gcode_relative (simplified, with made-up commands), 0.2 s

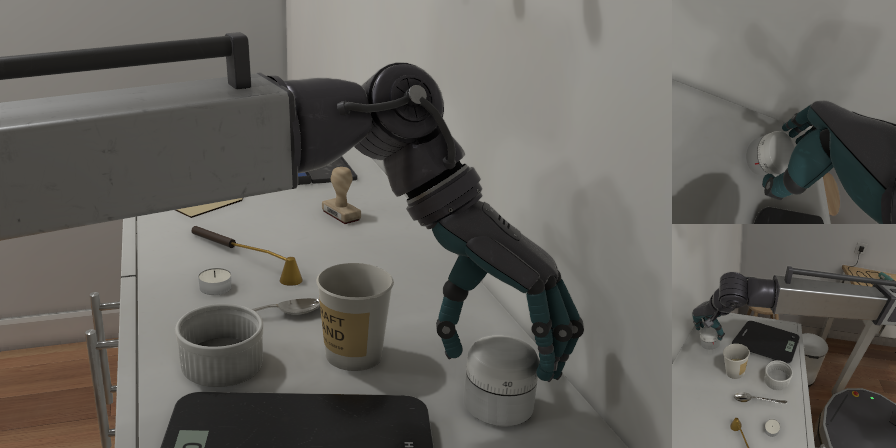R 681 569 58, 2 -18 -98, 99 16 0, 71, tips 14 6 122, 21 92 122, 3 91 123, -12 84 120, -28 85 106. Camera 768 -9 425, -36 84 -40, 92 40 1

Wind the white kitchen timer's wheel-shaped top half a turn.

G91 G1 X0.1 Y0.5 Z1.6 A0.3 B0.2 C19.3 S84.1
M100 (index) 0.2 3.0 -1.2
M100 (middle) 1.0 3.2 -1.0
M100 (ring) 0.0 4.6 -1.0
M100 (little) 0.0 2.1 -0.6
